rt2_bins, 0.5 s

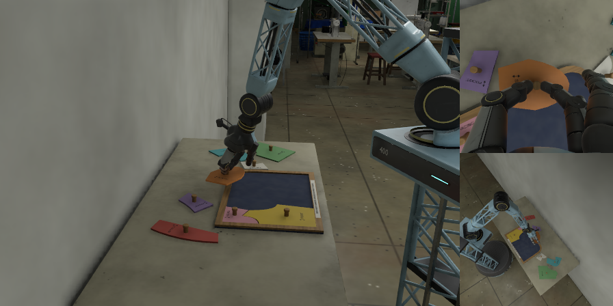R 452 -520 89, 19 -40 -90, -79 -61 10, 11, tips 0 -18 176, 30 95 176, 0 17 178, -30 96 176. Camera 941 917 681, -31 -89 -34, -95 32 1

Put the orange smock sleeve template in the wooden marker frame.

0 120 159 128 127 129 62 255 128 128 128 128 128 128 128 128 128 128 128 128
